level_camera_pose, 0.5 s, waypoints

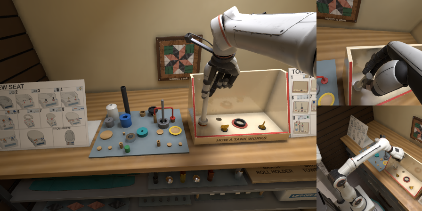R 185 329 587, -23 97 4, 59 10 80, 14, tips 22 51 177, 34 83 178, 9 88 178, -14 57 92, -30 56 83. Base. Camera 531, -3 54 84, 100 5 0
R546582397477597504559510580014t500500500i500500500m500500500r500500500l500500500 B500500500

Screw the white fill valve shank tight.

R546582397487597519598510517000t501511496i499494498m500494498r500500494l501501495
